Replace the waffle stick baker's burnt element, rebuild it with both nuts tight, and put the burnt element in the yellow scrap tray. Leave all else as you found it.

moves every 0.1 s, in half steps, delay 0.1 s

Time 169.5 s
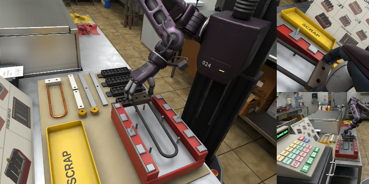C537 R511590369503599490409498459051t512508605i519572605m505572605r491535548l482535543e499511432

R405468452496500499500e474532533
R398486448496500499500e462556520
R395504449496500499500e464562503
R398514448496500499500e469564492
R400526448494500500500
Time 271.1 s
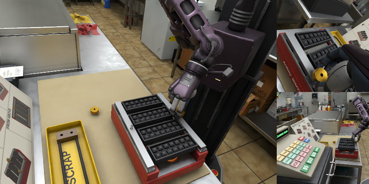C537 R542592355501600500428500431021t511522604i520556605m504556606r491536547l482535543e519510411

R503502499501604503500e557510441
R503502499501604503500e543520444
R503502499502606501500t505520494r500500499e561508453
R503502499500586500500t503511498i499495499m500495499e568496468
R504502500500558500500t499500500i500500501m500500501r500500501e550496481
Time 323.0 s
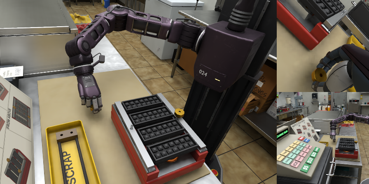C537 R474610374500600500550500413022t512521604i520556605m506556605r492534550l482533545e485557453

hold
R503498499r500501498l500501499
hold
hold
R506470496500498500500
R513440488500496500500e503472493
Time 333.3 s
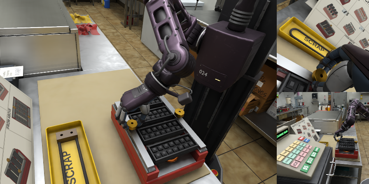C537 R506592339500600500400500495020t513522604i520554605m505555605r491536547l482535543e518519401

R504498501500574500500t501509498i499496499m500495499e554506448
R504498500500540500500t501499500i500502500m499501500
R504498501500516500500t501496500i500503500m499503500e520500486
Rt501495500i500505500m499504499
R502498501t500492500i499508500m500507499r501498502l500499503
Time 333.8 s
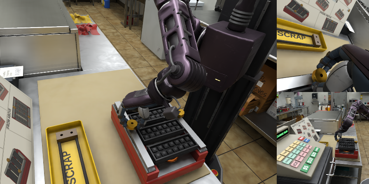C537 R506592339500600500405500532026t513519604i520557605m505558605r491536547l482535543e525520394

R502498501500500500500t500495500i499507500m500506500r500498505
Ri500504500r500500504l501498503
Rr500500503l501498503
R502500501500478500500r500500502e482498514
R502500501500438500500
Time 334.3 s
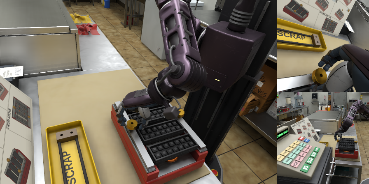C537 R506592339500600500405500531038t513514604i520564605m505565605r492534552l482532547e526520394

R499500502500406500500r500500502l500500501
R503500503500394500500e420502574
R504500501500392500500r500500502e404526581
R500500500500394500500l500501501
R500498500500394500500
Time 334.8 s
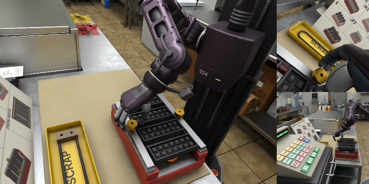C537 R506592339500600500412500452038t513513604i520564605m505565605r492534555l482532549e511520408

R504498501498392499500
R504500501498394499500e448538563
R501500503499398497500
R501498498500402500500e450578534
R501498498500400500500e450606517
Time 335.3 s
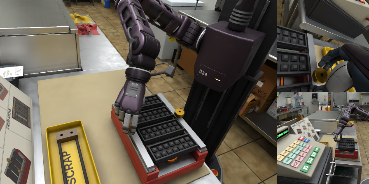C537 R507592339499600500492500400038t513513604i520564605m505565605r492534555l482533550e494533426

R498502499501398498500
R497502501501396498500
R503500499499392497500t500508500i500495500m501495500
R504500500498392499500t500510500
R504500500500400500500t500504500i500495500m500495500e530512424
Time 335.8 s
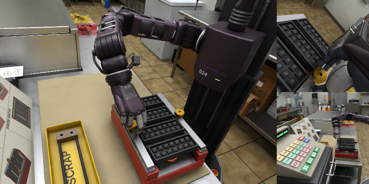C537 R506592339500600500574500432030t513519604i520561605m506561605r492534555l482533550e490554418

R504500500500426500500t500503500i500495500m500495500e531486437
R503496499500468500500t499500500e521466474
R501498503501530503500t502524493i498488497m500489496r500500499l500500499
R501500503501580503500t505541479i497480492m499481490r500500497l501500498e479458565
R501500503499606502500t507545472i497476489m499478487
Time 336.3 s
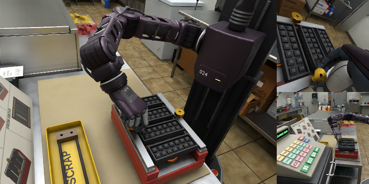C537 R506592339500600500579500438021t512523604i520557605m506557605r492534554l482533549e492547417

R502498501500610500500t507544473i497475490m498476488l501500498
R503498497498606499500t506539478i495479492m501478490r500500498l500500498e521410540
R506498496497602501500t506533484i492483494m504485494r500500498
R506498496499590502500t504527489i496484495m502488496r500500498l500500498
R506498496500578500500t501519494i497488497m504494498r500500498e596384462
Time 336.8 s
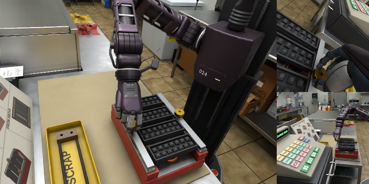C537 R506592339500600500502500400018t514524604i522556605m503554604r492534551l482533546e499524424

R505498498500576500500t500514496i497491498m502496499r500500498l500501498e604400452
R504500500500578500500t500510497i497494498m502497499r500500498e581438456
R503500497499582502500t501507498i497495498m502498499r500501498l500501498e543478465
R501500498499588502500t502504499i497497499m502498499l500501499e515506467
R501500496499598502500t502506499i497495499m502497499r500502500l500501500e498528461
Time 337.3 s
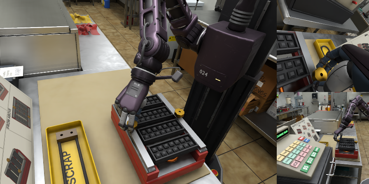C537 R506592339500600500444500417022t512523604i521557605m504557605r492534548l482534544e515511416

R503500497499606502500t503512497i498492498m501495498e490544449
R503498497501610503500t504521493i499488497m500491497e501548436
R503500497502608501500t505525491i499487496m499490496r499501499
R503500499502608501500t506526491l500500499e552522426
R503498497502590501500t503513497i499494499m500495499e561510438
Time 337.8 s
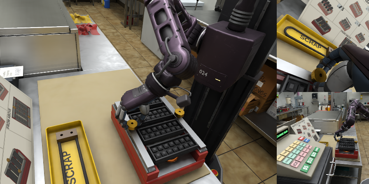C537 R506592339500600500400500495020t510522604i520555605m505555605r492536548l482535544e516519403

R503498497499558502500t501499500i499500500m501501500r501499501l500500501e548504459
R503498499500528500500t501497500i499503500m501503500l500500501
R503500499500510500500t502495500i499504500m500504500e514500491
R503500499t502493500i500508500m500508500r500500502l500500501
Rt502494500r499500503l501499502
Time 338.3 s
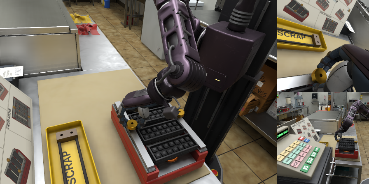C537 R506592339500600500405500531030t511517604i519560605m506560605r492535549l481535544e525520394

Rt502496500l500499503
R502500501500492500500t501499500r499500503l501498504
R502500501500458500500
R502500501502420501500l501499502e453484550
R503498503500398500500r500500502l500500502e428494571
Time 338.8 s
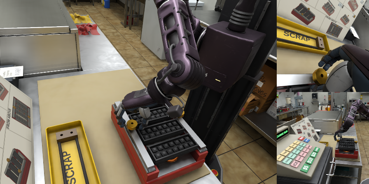C537 R506592339500600501400500505039t512514604i520565605m506565605r491535553l482533549e521518399

R503500503500394500500e407518580
R501500503500392500500
R500500500498392499500r500499501
R502498501498392499500
R504498501500394500500
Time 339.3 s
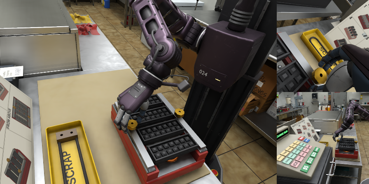C537 R506592339500600500430500428039t512514604i520565605m506565605r491535555l482533550e505522414

R502500501500398500500
R501500498499404497500
R501500498499406497500e454582525
R501498498500406500500e458604509
R500500500500400500500
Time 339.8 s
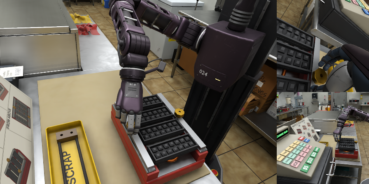C537 R506592339499600500517500401038t512514604i520565605m506565605r491534555l482533550e490541427

R499502502501394498500
R502500501501392498500t500505500i500495500m500490500
R504500500500392500500e524524428
R504500500498406499500i500495500m499495500e532494429
R504498500500436500500t500504500i500494500m499501500e532474446
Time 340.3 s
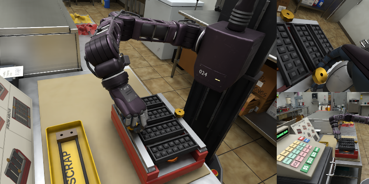C537 R506592339501600500587499451028t512518604i520560605m506558606r491534555l482533550e493552413

R502498501500488500500t500503500i500495500e513468490
R502498501501548503500t500503500
R502498501501592503500t501509498i499495498m500494498e478456573
R502498501499606502500t503528490i498485495m500484494r500500498l500500498
R503498499497610501500t506541477i497476490m499477489l501500498e508418557
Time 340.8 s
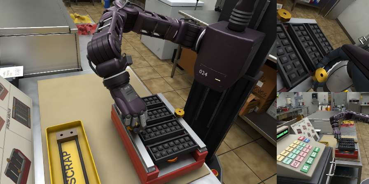C537 R506592339499600501562501421022t513523604i520556605m505558605r491534555l482533550e492542421

R503498497498608499500t506542474i497475489m499477488r500500497
R503498497498598499500t505539478i495478491m500478490l501501498e565376499
R503498497498580499500t504534483i493482493m504483493r500500498
R503498499499568502500t503528488i498482494m501486495r500500498l500500498e594398461
R506498502500564500500t505523492i499486496m497489497r500500498l500500498e580432465
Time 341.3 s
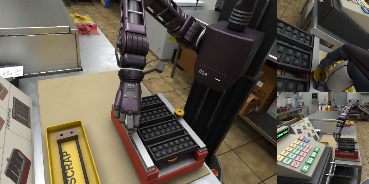C537 R506592339500600500488500401019t509523604i522555605m507556605r491534552l482534547e507516421

R506500502502570501500t507516495i497490497m498493497r500500498e560460467
R504500501502578501500t508511497i497492498m499494498r500500498l500500498e535484471
R504500500501588503500t507506499i498494498m499496499r500501498l500501498e517502468
R505500498499596502500t505505499i498494498m499498499r500501498e500524461
R505500498499604502500t504505500i499494499m500499500e491542451
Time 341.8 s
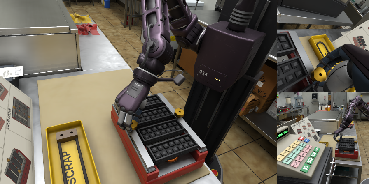C537 R506592339501600500427501432022t512521604i520557606m505556605r491535549l482534544e515512413

R503498497499610502500t503507499i499493499m500498500r500501500e498550439
R503500497501610503500t504514497i499491498m500496499
R505500498502608501500t504517495i499490497m500495498r500501500e553520424
R505500498502598501500t502511498i499495499m500498499e563512430
R505500498502566501500t501501500i500499500m500501500r500499500e551508451
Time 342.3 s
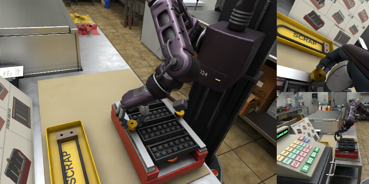C537 R506592339500600500402500517021t511521604i520555606m505555605r492536548l482534544e522520397

R503500497500534500500t501497500i500502500m500502500r500499500
R503498499500514500500t502495500i500504500m500504500
R503500499t501492500i499510499m500508500r500500501l500500501
Rt501493500m500508500r500499504e508498497
Rt500497500i500505500r500500503l500499504
